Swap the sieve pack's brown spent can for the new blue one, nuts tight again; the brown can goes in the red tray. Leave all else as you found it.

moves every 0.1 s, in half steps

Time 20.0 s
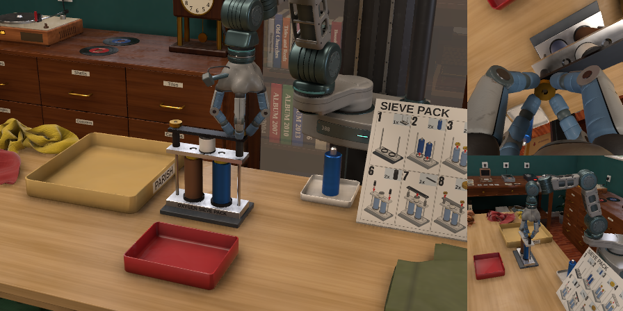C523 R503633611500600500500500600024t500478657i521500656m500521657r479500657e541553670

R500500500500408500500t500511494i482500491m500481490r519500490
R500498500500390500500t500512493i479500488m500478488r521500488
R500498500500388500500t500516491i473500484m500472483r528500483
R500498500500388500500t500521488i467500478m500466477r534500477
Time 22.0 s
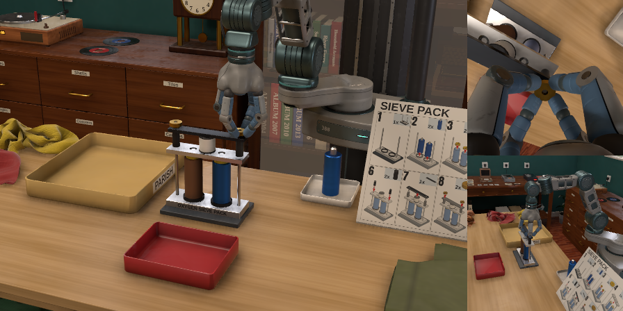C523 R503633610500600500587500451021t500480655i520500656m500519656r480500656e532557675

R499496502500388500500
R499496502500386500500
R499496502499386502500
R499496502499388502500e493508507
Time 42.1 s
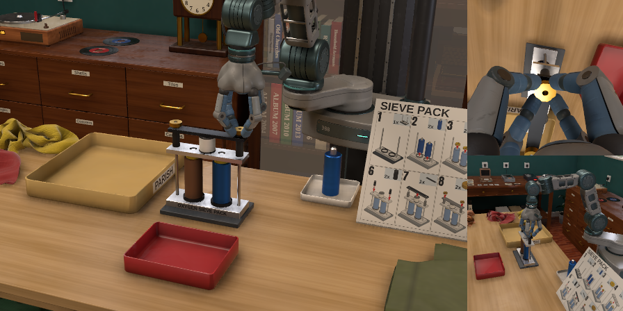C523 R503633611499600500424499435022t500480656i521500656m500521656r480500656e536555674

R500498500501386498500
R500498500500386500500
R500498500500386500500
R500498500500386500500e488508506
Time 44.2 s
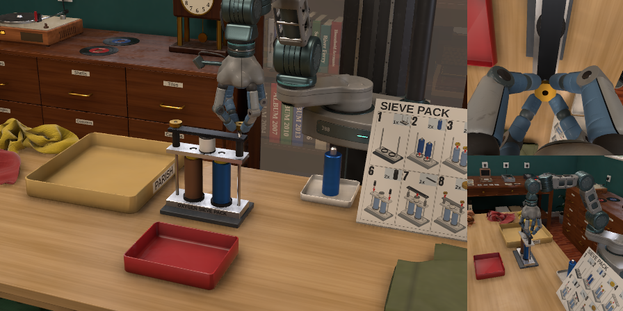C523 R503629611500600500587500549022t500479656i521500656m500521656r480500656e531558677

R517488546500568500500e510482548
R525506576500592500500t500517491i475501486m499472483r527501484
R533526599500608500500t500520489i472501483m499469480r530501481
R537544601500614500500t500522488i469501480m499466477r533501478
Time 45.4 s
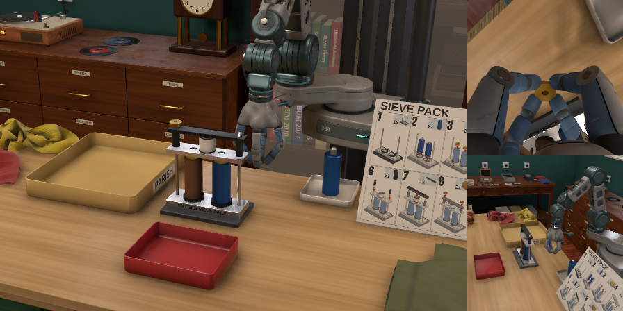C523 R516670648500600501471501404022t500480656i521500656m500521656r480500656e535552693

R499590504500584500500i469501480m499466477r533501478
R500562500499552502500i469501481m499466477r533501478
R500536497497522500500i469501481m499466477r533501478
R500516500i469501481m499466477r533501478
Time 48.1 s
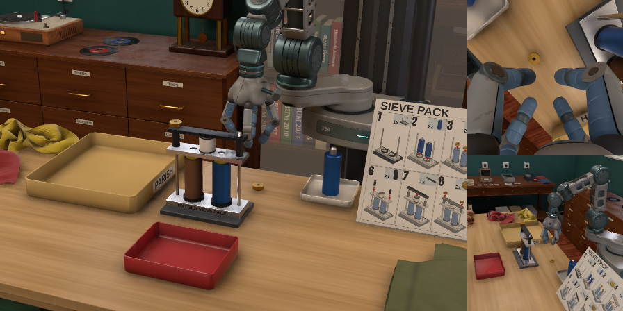C523 R509649644500600500403500525042t500470658i531500657m500530658r470500657e541549700

R437418471500610500500r500500501
R425426467500610500500
R418432460500608500500
R412440455502608501500
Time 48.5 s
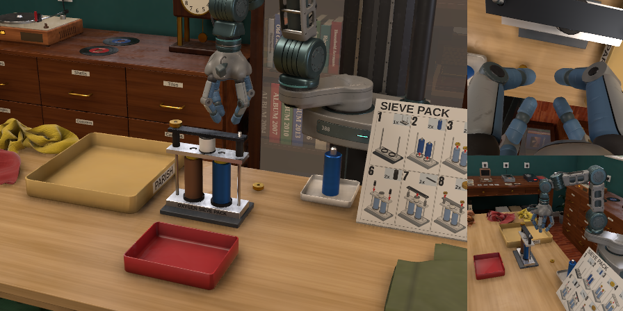C523 R494632637500600499451501587042t500469658i531500657m500530658r470500658e537550693

R404448455502608501500
R401454453500604500500
R406470456500586500500
R419494463499558502500
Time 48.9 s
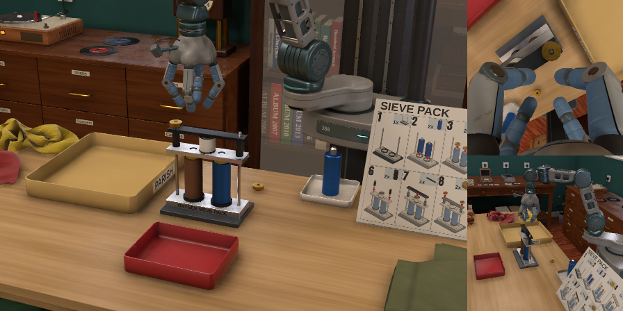C523 R474622628501600500523500597042t500470658i531500657m500530658r470500658e526556677

R441512473500534503500
R467524484500520503500
R489524492499512502500
R497512498
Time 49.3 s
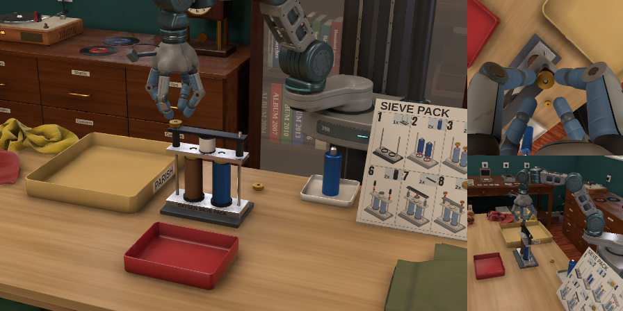C523 R466626624500600500541500591042t500470658i531500657m500530658r470500658e520562672

hold
hold
hold
R500508500
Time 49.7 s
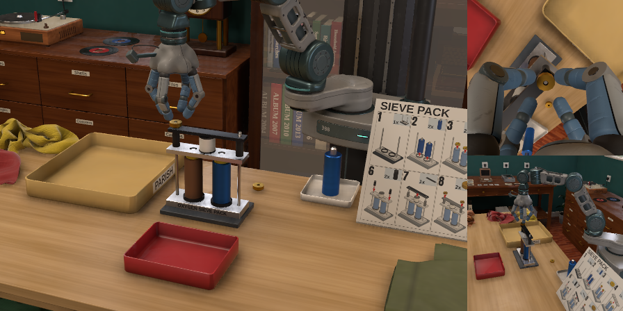C523 R465627624500600500541500591042t500470658i531500657m500530658r470500658e520561672

R502518501
R502522501
R499522502
R499520502e494504505
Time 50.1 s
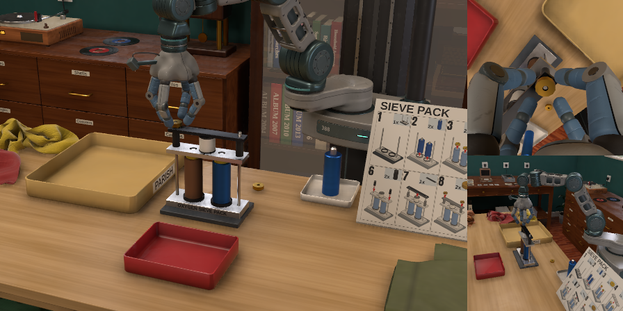C523 R465631624500600500541500591042t500470658i531500657m500530658r470500658e520561672

R500516500e494504505
R500508500e496500502
hold
hold
hold
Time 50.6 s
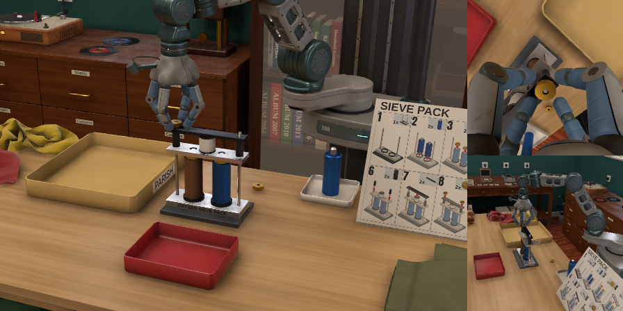C523 R465633624500600500541500591042t500470658i531500657m500530658r470500658e519562672

R500502500500498500500t500505500i490500500m500494500r506500500
R500502500500496500500
R500502500500496500500t500505500i495500500m500494500r506500500
R500500500500496500500t500505500i496500500m500494500r506500500
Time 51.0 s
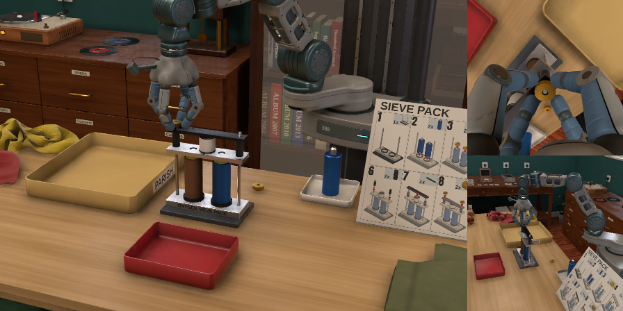C523 R465633624500600500539500592031t500475658i523500658m500525658r476500658e519562672

R500500500500494500500t500501499i498500499m500498499r502500499
R500500500500486500500t500507496i487500494m500488494r512500494
R500500500500450500500t500513492i476500487m500477487r523500487
R500500500500410500500t500520489i467500479m500468480r532500480
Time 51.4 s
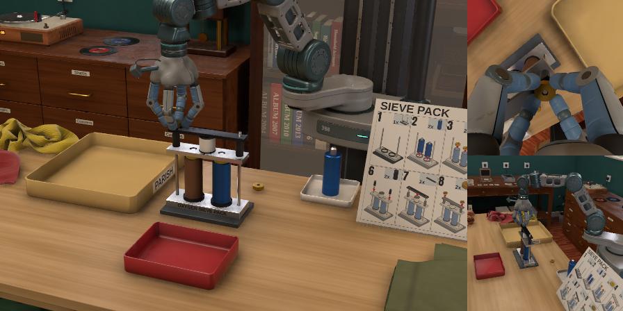C523 R465634624500600500522500598025t500478656i522500657m500522657r478500657e519562673

R500498500500392500500t500525486i459500471m500461472r540500472
R500498500500388500500t500525485i458500469m500460471r541500470
R500496500500388500500m500460470r541500469
R500496500500388500500
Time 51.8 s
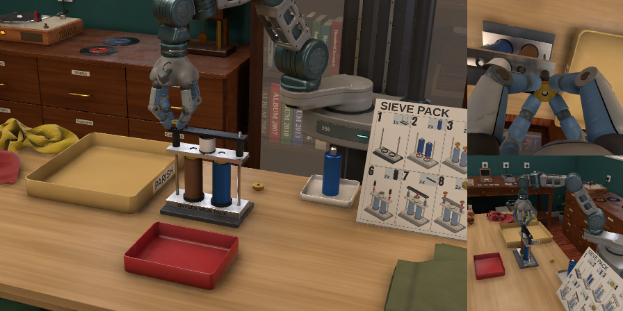C523 R465634624500600500435500576022t500480655i519500656m500521656r479500656e517563674

R500496500500388500500
R500496500498388499500e488508514
R499496502498388499500
R499496502500388500500
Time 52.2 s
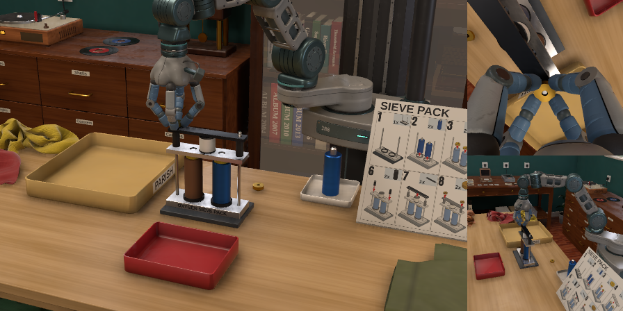C523 R466634624500600500400500501022t500480655i519500656m500520656r479500656e516564676

R499496502500390500500
R499496502500390500500
R499496502500388500500
R498496499500388500500
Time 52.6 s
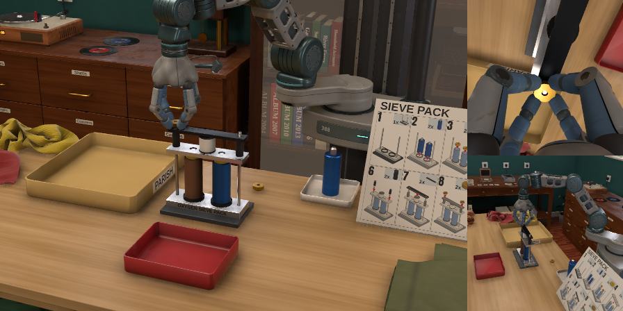C523 R466634624500600500432500427022t500480655i519500656m500520656r479500656e515565677

R498496499500388500500
R498496499500388500500e493510507
R498496499500388500500
R498496499500388500500
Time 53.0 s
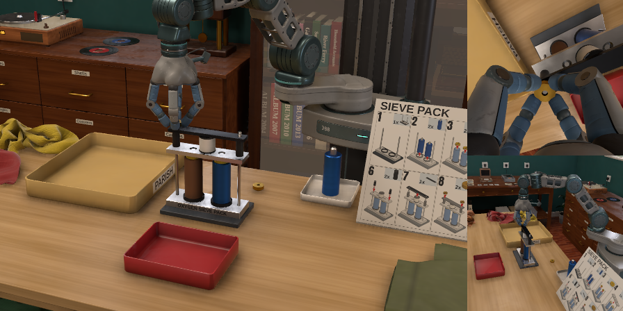C523 R466634625500600500510500400022t500480655i520500656m500520656r479500656e513566678

R498496499500390500500
R498496499499390502500
R498496499499388502500
R498496499500388500500
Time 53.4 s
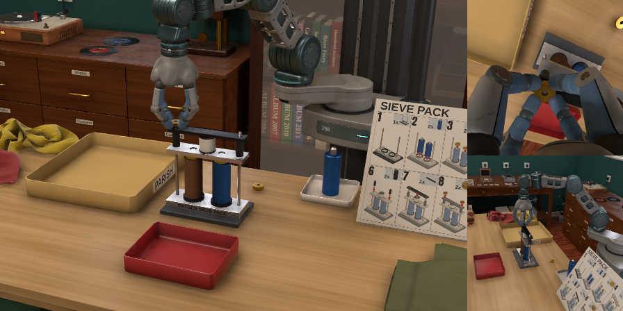C523 R466633625500600500580500440022t500480655i520500656m500520656r479500656e513567679

R498496499500388500500
R500496497499388502500
R500496497499388502500
R500496497499396502500
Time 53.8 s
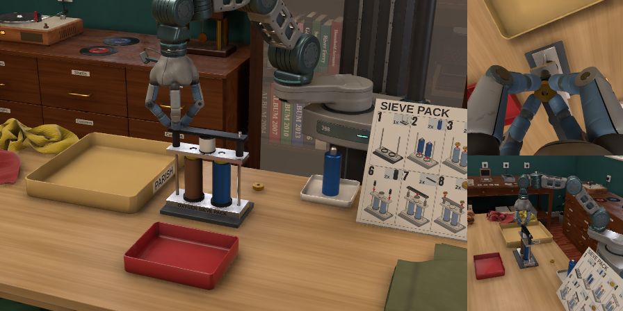C523 R465633625500600500598500519022t500480655i520500656m500520656r479500656e512569680

R501496498500434500500
hold
hold
R501496498499500502500
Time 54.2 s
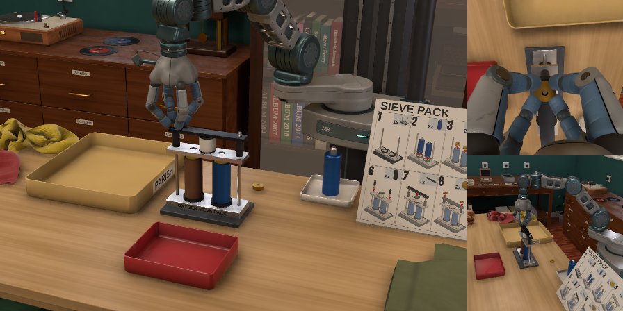C523 R465633625500600500593500538022t500480655i520500656m500520656r479500656e512569680

Rt500524486m499461471r541500469
hold
Rt500518490i468500478m499469480r533500478
R501496498500502500500t500506497i488500494m500489494r512500494
R501496498500506500500t500499500i501500500m500501500r499500500
R501496498500510500500t500497500i503500500m500503500r497500500
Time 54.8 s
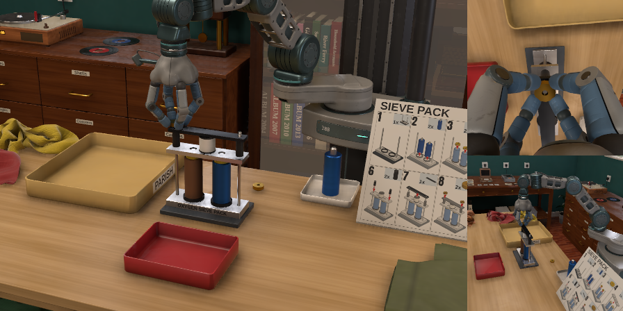C523 R465633625500600500593500536024t500478655i521500657m500522656r478500657e512569680

R501494498500520500500t500495500i504500500m500504500r495500500
R500494500500556500500t500492501i509500500m500507500r492500500e499502502
R500496500500596500500t500493502i509500500m500508501
R499500502500616500500m500505501
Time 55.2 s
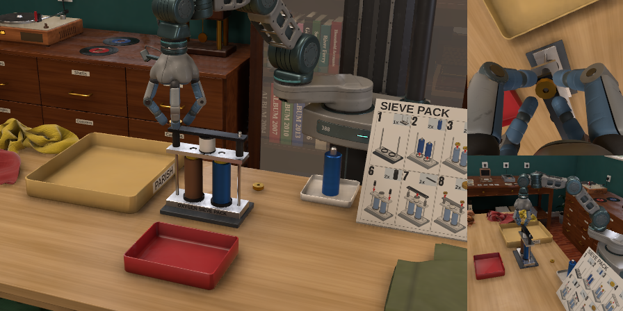C523 R465632624500600500600500496039t500471656i529500657m500529657r471500657e512569679

R500500500500620500500i502500500r498500501
R501500498500618500500
R502500501500618500500
R500500500500618500500
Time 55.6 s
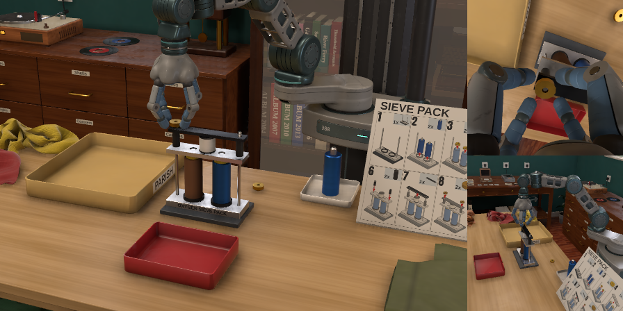C523 R466632624500600500560500420043t500469657i532500657m500531657r469500658e513567679

R499500502500618500500
R500500500498618499500
R500500500498618499500e499498502
R500498500500618500500
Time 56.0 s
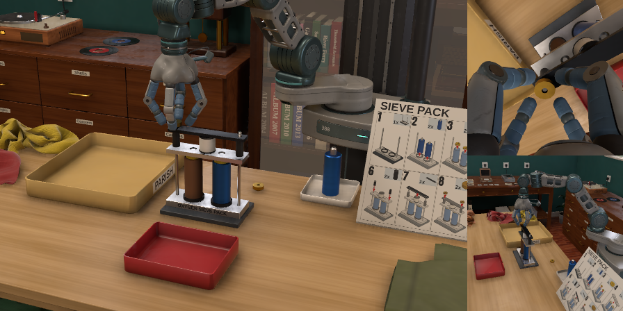C523 R466632624500600500475500403043t500469657i531500657m500531657r469500658e514566678

R499500502500620500500
R501500498500620500500
R500500500500618500500
R500500500498618499500
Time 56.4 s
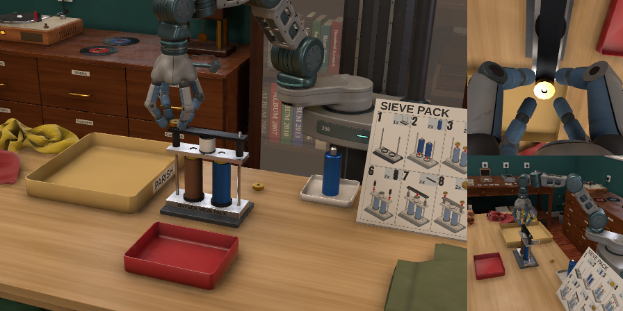C523 R465632624500600500409500459043t500469657i531500657m500531657r469500658e515564676

R502500501498618499500
R500498500500618500500e502498497
R500500500500618500500
R500500500500618500500
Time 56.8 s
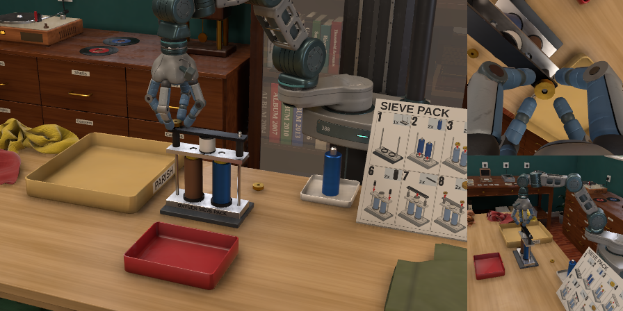C523 R465632624500600500406500535043t500469657i531500657m500531657r469500658e516563676

R500500500500618500500
R500500500500618500500
R500502500500618500500
R500502500500618500500
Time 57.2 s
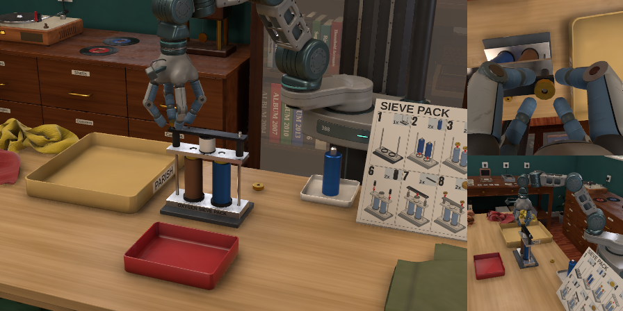C523 R465632624500600500479500598043t500469657i531500657m500531657r469500658e518562673

R500504500500610500500e506498495
R500502500500570500500
hold
hold
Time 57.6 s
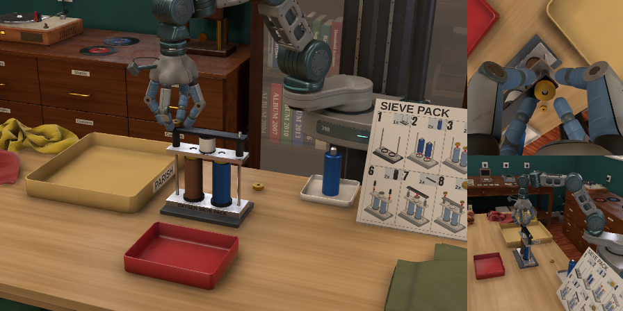C523 R465633624500600500532500595043t500469657i531500657m500531657r469500658e519562672

R502500501502500501500
hold
R500500500
Rt500505500i495500500m500494500r507500500
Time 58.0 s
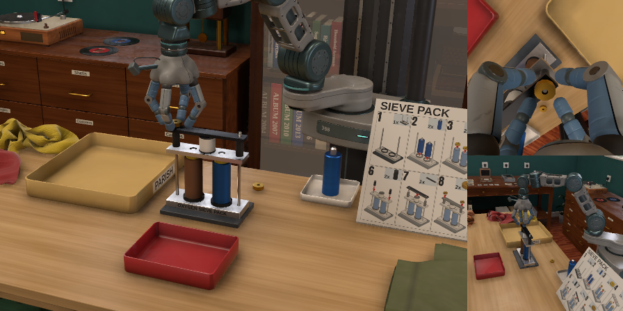C523 R465633624500600500532500595043t500469657i531500657m500531657r469500658e519562672

R500500500500498500500t500503500i497500499m500496499r505500499
R500500500500496500500t500512496i482500493m500481493r519500492
R500500500500494500500t500504500i496500500m500495500r505500500
R500500500498494499500t500503501i499500502
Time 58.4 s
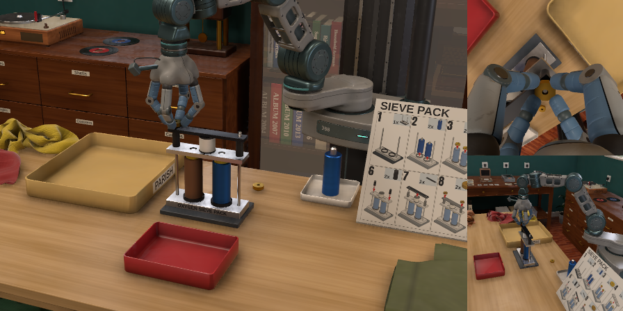C523 R466633624500600501530499596025t500478655i522500655m500522655r478500655e519562672

R500500500497494500500t500499500i499500500m500498499r502500499
R500502500500486500500t500512494i480500490m500479489r520500489
R500500500500448500500t500518489i471500482m500471481r529500481
R498498499500406500500t500514493i478500488m500477487r523500487
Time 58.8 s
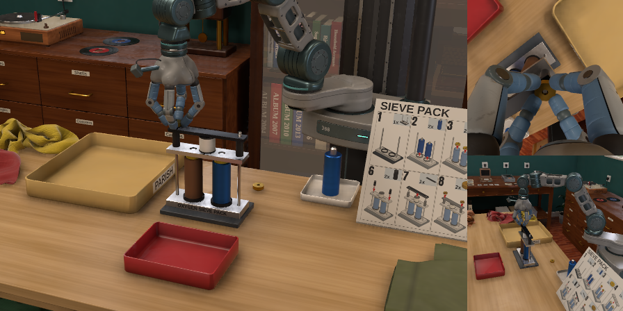C523 R466633625500600500511500599022t500479655i521500655m500520655r480500655e519562673

R498496499500386500500t500515492i476500485m500474484r526500484
R498496499500382500500t500518490i472500482m500470481r530500481
R500496500499382502500t500520488i468500478m500466477r533500477e490504515
R500496500499382502500t500523486i465500475m500463473r537500473
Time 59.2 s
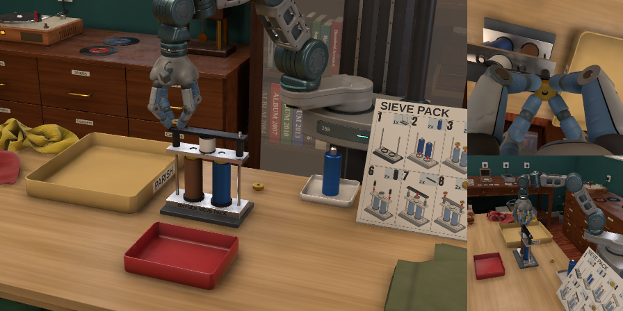C523 R466633625500600500431500573021t500480655i520500655m500520655r480500655e517563675

R500496500500380500500
R500496497500382500500
R501496498500382500500
R500496500500382500500
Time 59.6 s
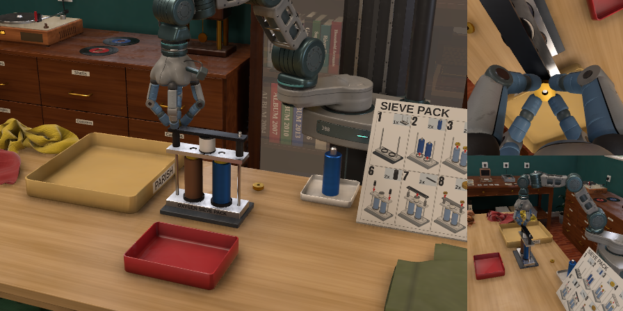C523 R465633625499600500400499492021t500480654i520500655m500520655r480500655e516564676

R500496500500382500500
R500496500500382500500e488510506
R500496500500382500500
R500496500500382500500
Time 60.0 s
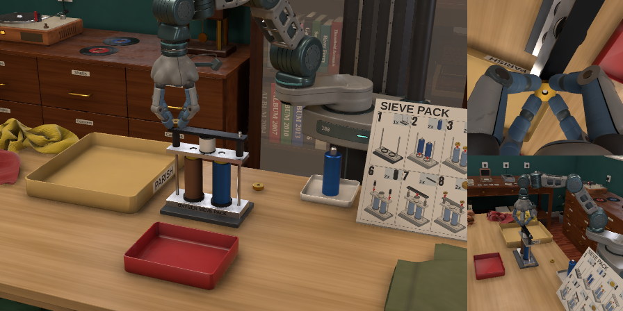C523 R465633624500600500434500425021t500480654i520500655m500520655r480500655e514565678

R500496500500382500500
R500496500500382500500
R500496500502382501500
R500496500502382501500
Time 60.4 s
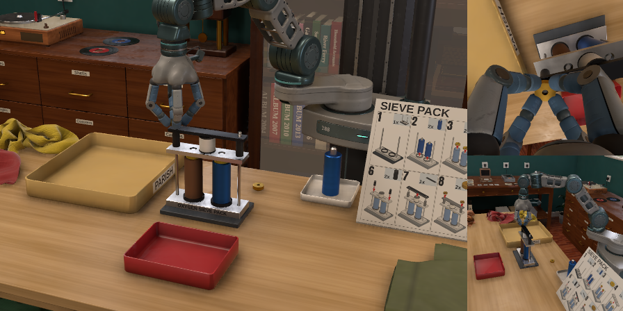C523 R465633624500600500528500404021t500480654i520500655m500520655r480500655e513567679

R500496500500382500500e494510505
R500496500500382500500
R500496500500382500500
R500496500500382500500
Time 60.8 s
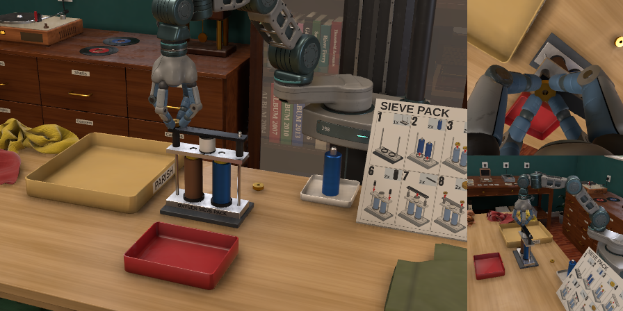C523 R466633624500600500592500461021t500480654i520500655m500520655r480500655e512568679

R500496500499380502500
R500496500499390502500
R500496500500432500500
R500496500500474500500
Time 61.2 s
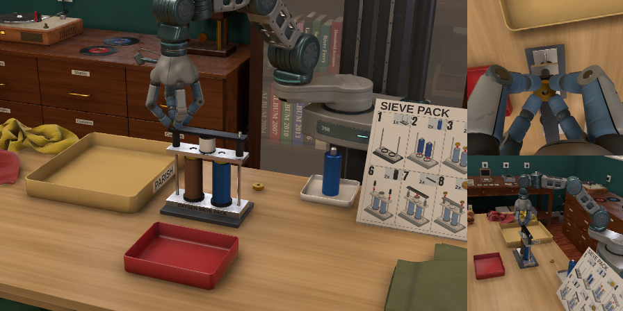C523 R466633624500600500594500533021t500480654i520500655m500520655r480500655e512569680

hold
hold
R500496500500504500500t500517491i472500483m500471481r529500482
R500496500500506500500t500506497i490500495m500489495r510500495
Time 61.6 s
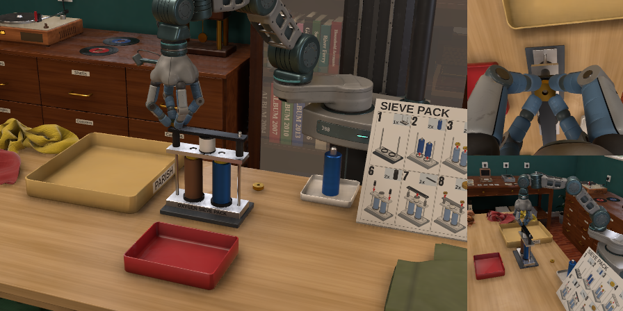C523 R466633624500600500594500535021t500480654i520500655m500520655r480500655e512569680

R500496500500510500500t500499500i501500500m500501500r499500500
R500494500500520500500t500497500i503500500m500503500r497500500
R500494500500556500500t500495500i505500500m500505500r495500500
R500494500500596500500t500491502i508500501m500509501r491500501e503496500
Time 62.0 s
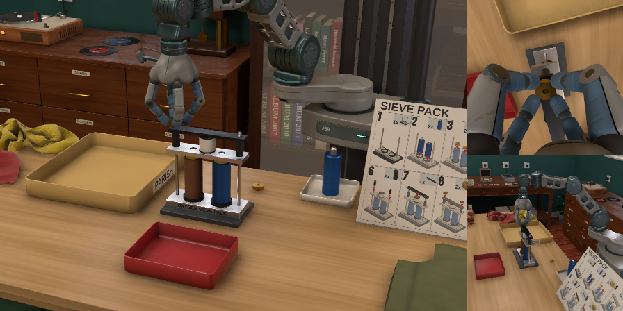C523 R465632624500600500599500514028t500476655i524500655m500524656r477500656e512569680

R500498500500614500500i508500501m500510501r491500501
R500500500500618500500i506500502m500507501r493500501
R500500500500618500500t500497501e502498497
R500502500501616498500i502500501r498500501
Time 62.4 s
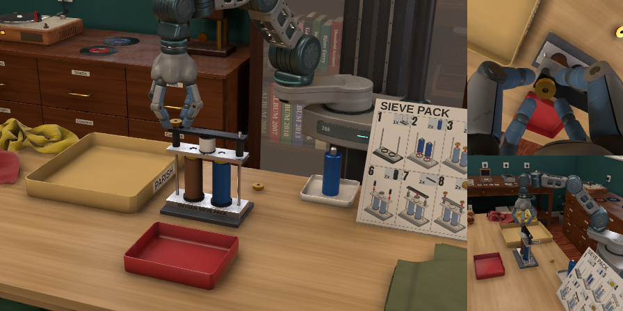C523 R465632624500600500581500442044t500469657i531500657m500532657r469500657e513568679

R499500502500616500500
R501500498500618500500
R503498500500618500500
R499500502500616500500
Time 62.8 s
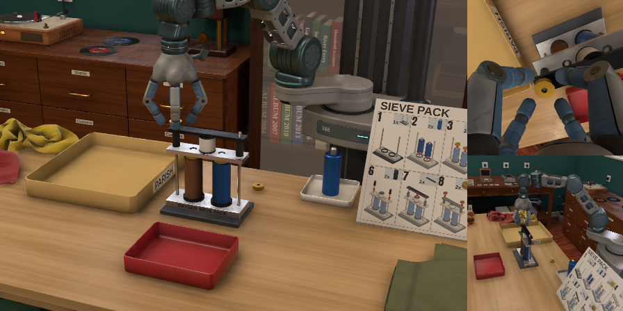C523 R466632624500600500495500400046t500468657i532500657m500532657r467500657e514566678

R499500502500616500500
R500500500498618499500
R501500498498618499500e500496500
R500500500500616500500
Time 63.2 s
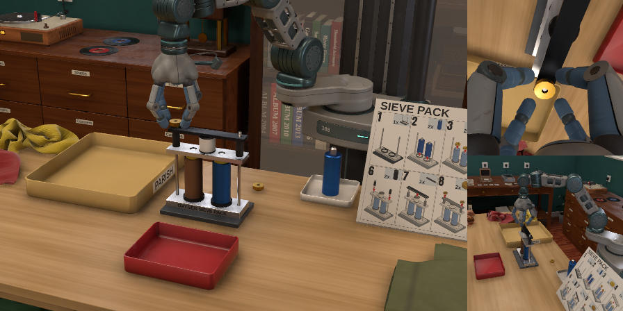C523 R465632624500600500420500440046t500468657i532500657m500532657r467500657e515565677

R500500500500616500500
R501500498500618500500
R500498500500618500500
R499500502498618499500
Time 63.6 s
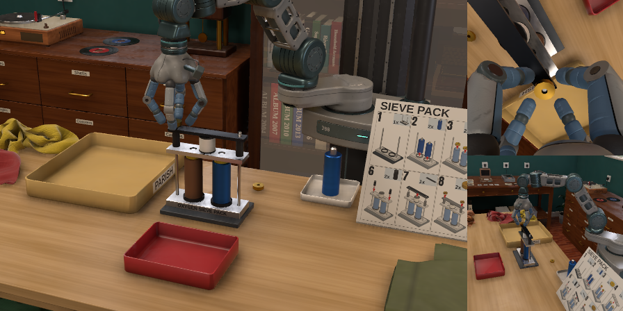C523 R465632624500600500403500524046t500468657i532500657m500532657r467500657e516563675

R502500501498616499500e503496500
R500500500500616500500
R500500500500618500500
R500502500500618500500
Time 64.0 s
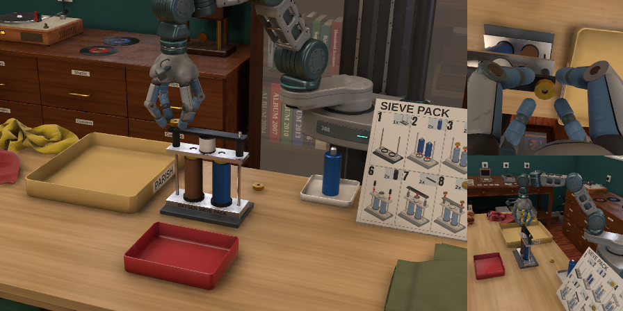C523 R465632624500600500457500590046t500468657i532500657m500532657r467500657e518563674

R500502500500616500500
R500504500500608500500e505498496
R500502500500568500500
R499500502500524500500
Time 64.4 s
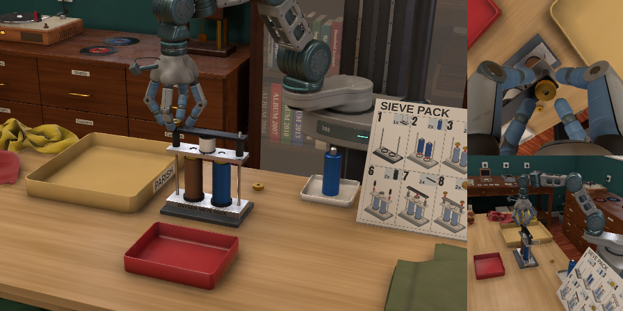C523 R465633624500600500528500596046t500468657i532500657m500532657r467500657e519562673

R500500500500504500500
hold
hold
R500498500500498500500t500505500i495500500m500495501r506500500
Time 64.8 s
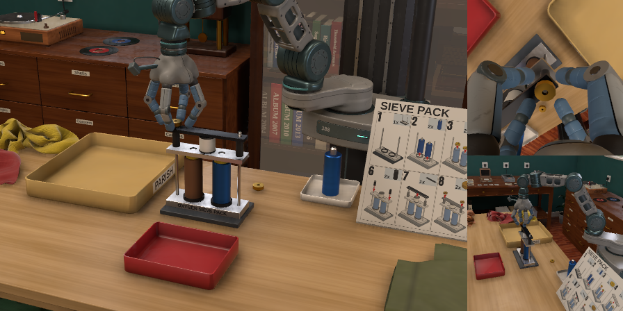C523 R465633624500600500530500595046t500468657i532500657m500532657r467500657e519562673

R500498500500496500500t500512500i489500500m500489501r512500500
R500500500500494500500i489500500m500489500
R502500501500494500500t500504499i494500498m500494498r507500498
R502500501500494500500t500513494i479500490m500479490r521500490
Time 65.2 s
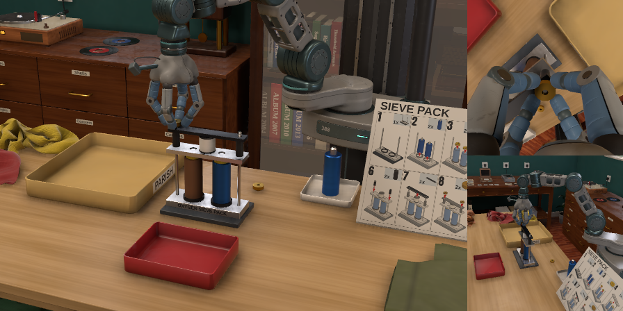C523 R465633624500600500527500596026t500478657i523500657m500523657r477500658e519562673

R500500500500486500500t500517491i474500486m500474486r527500486
R500498500500448500500t500520489i470500483m500471483r530500482
R500498500500406500500t500522487i467500479m500468479r533500478
R500498500500386500500t500522487i466500478m500467478r534500477
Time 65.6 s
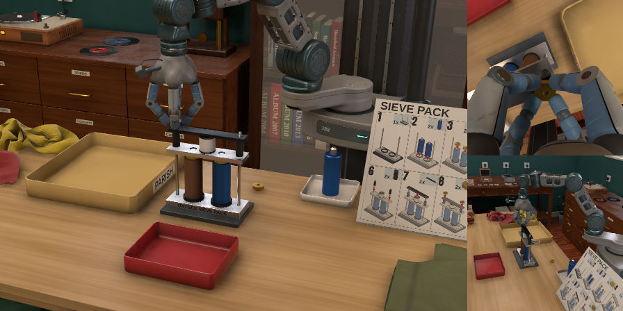C523 R466633624500600500489500599022t500480656i520500656m500521656r480500656e518562674

R500498500499384502500t500523487i465500477m500465477r535500476
R500498500499384502500
R500498500500382500500
R500498500500382500500e488508511
